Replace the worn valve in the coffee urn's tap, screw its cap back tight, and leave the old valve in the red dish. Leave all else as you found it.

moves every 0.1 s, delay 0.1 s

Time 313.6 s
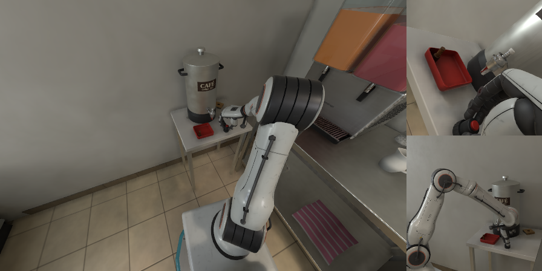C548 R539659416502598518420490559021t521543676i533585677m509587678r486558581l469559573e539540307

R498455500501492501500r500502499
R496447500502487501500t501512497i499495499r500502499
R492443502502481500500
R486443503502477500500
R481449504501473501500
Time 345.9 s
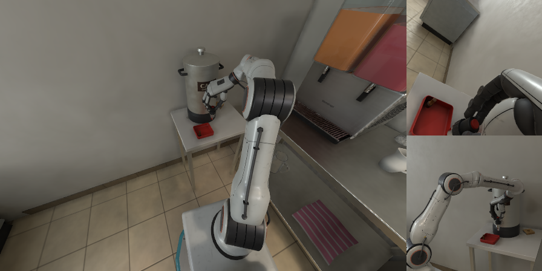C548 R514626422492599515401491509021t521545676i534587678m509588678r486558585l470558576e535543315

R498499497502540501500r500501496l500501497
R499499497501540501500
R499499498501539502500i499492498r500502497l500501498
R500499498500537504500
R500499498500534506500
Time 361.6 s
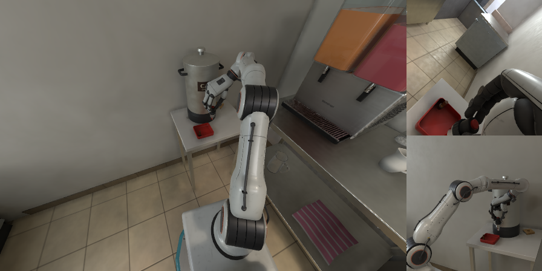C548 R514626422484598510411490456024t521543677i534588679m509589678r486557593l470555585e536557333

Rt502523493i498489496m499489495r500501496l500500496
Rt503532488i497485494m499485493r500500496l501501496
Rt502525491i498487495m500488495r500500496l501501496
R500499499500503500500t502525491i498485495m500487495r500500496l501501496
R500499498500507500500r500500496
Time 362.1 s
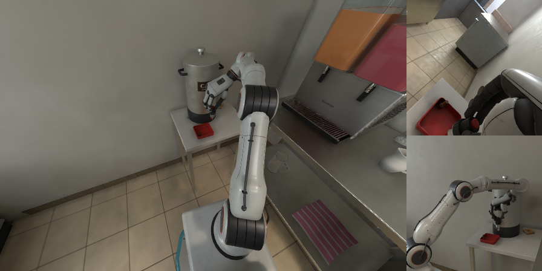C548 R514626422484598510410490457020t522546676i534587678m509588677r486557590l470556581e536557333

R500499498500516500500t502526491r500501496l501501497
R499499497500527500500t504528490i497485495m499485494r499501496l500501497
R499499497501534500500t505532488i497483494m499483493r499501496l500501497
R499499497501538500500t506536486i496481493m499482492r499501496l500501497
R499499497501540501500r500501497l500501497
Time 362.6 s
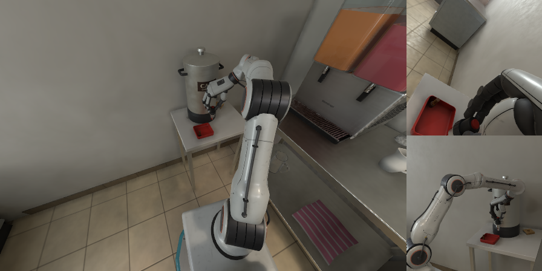C548 R514626422489599514401490492019t520546676i534586678m509588677r486558583l470558575e535547321

R498499497502541501500m498482492r500502498
R499499498502541501500t507536486r500502498
R499499498501540502500
R500499499500537504500
R501499499500534506500
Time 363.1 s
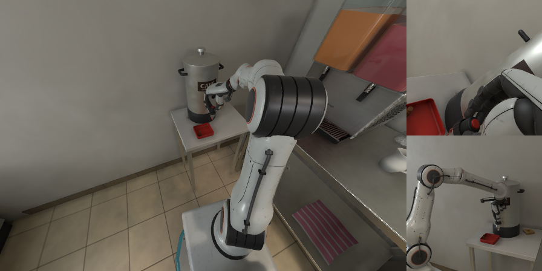C548 R514626422500599516428489569019t520547676i534586678m508587677r486560580l469559572e529534293

R501499499500531507500
R501499499499526507500
R501499499499523506500
R501499499499520504500
R501499499498518503500
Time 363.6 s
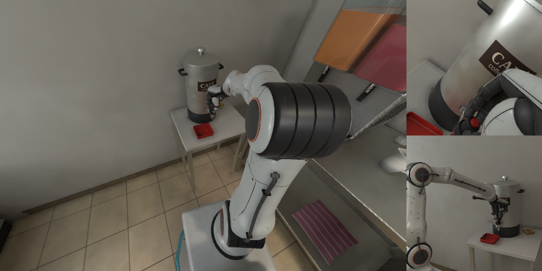C548 R514627422496599513474486595019t521548675i534587678m508588677r486560580l469559572e527532285

R500499500498517503500i496478492r499501499
R500499499498516503500
R500499499498515502500
R500500500497515501500
R500500499497516501500
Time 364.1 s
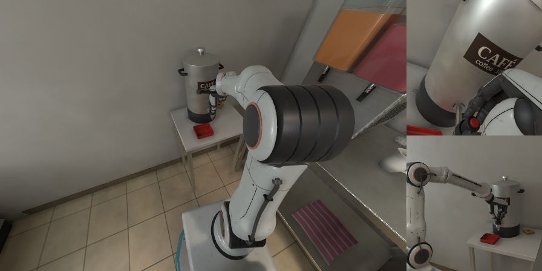C548 R514627422496599510505490599018t520548675i534587678m508587677r485561579l469559572e526532285

R500500499497518501500
R500500499497518501500
R500500499497518501500
R501500499497519501500
R501500499498518500500t510535486
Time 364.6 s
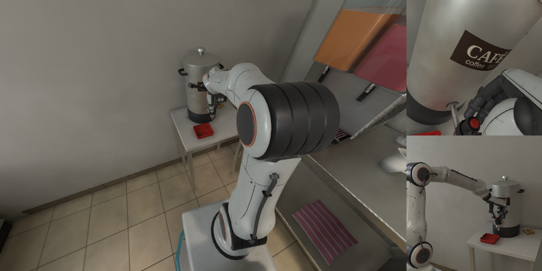C548 R513627422497600507536495593018t517547675i534586678m508588677r485561579l469559572e524532288

R501500498498513500500
R501500498499509501500
R501500498499507501500t512535486
R501500498499507501500
R501500498499507501500
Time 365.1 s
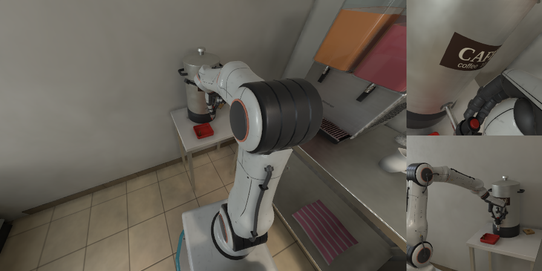C548 R513627422498600506554496584018t517547675i534585678m508588677r485561579l469559572e522533291

R501500498499507501500t513536486
R501499499500500500500
Rt515536486m500481492
hold
hold
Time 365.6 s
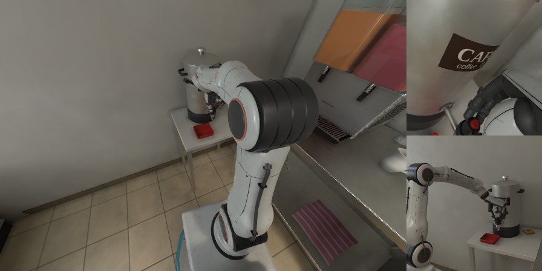C548 R513626422498600506556496583018t516547676i534584678m508588677r485561579l469559572e522533291

Rt516537485
Rt515534487m499482493
Rt507517495i498491497m499491497
R500499499500500501500t499500500i499500500m500499500
R500499499500499501500t500499500i500501500m500501500
Rt501499500i500502500m500502500
R500498498t501499500i500502500m500502500
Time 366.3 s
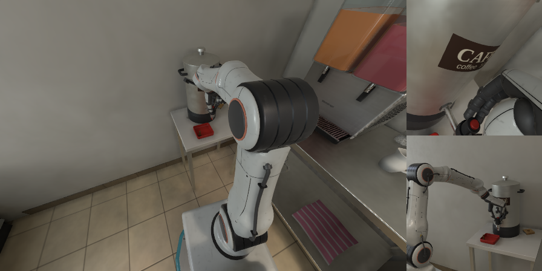C548 R513626423498600506555496584022t516544676i534586678m509589678r485561579l469559572e522533291

R500495499500502500500t501498500i500503500m500503500
R501490498t502491500i500510500m500509500r500499502l501497503
R502484495t503486500i499516499m500515500r500497509l501497508
R506479488t503486500i499515499m500514500r500498506l500499506
R509477481t502491500i499509500m500506500r500499504l501499504
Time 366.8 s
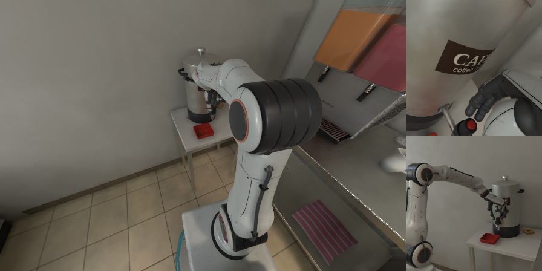C548 R514621421498600506556496583046t519534676i534600678m509602678r486558585l469556577e523532287

R512478472t502496500r501498505l501500502
R515480464l501501504
R516483462499500500500r500498504l500501504
R515487466r500500503l500500502
R511492475l500499501
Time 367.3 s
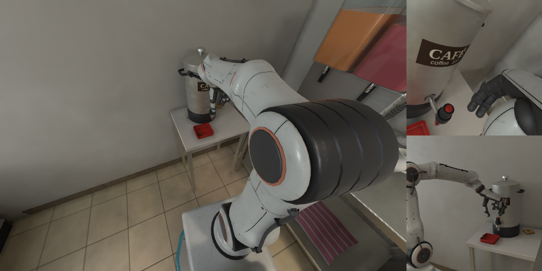C548 R521611404498600506556496583057t521528676i533606678m509605678r486556591l469557583e527531268

R507495484r500501502l501499501
R504498492
R502499497
Rl500500501
hold
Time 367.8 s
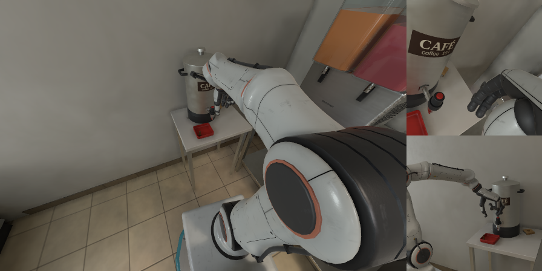C548 R523609398498600506556497583057t521528676i533606678m509605678r486557594l470556584e528531263

hold
hold
hold
R501499501
hold
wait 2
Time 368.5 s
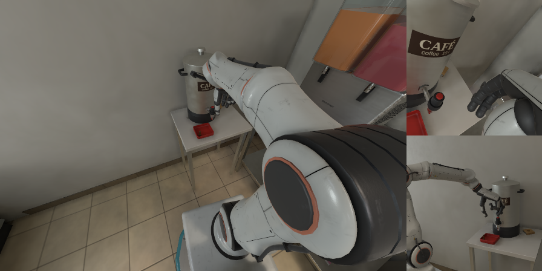C548 R524609399498600505556497583057t521528676i533606678m509605678r486557594l470556585e528531264

hold
hold
hold
hold
hold
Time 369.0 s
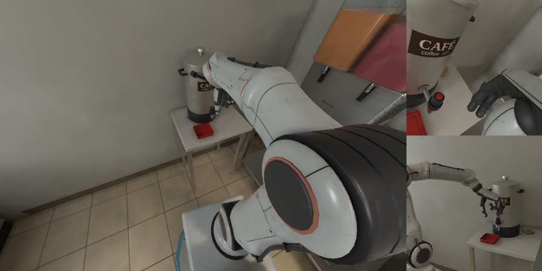C548 R524609399498600505556497583057t521528676i533606678m509605678r486557594l470556585e528531264

hold
hold
hold
hold
hold
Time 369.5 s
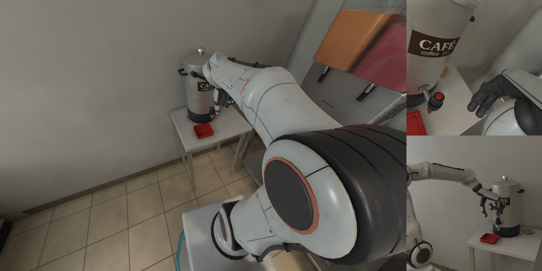C548 R524609399498600505556497583057t521528676i533606678m509605678r486557594l470556585e528531264

done
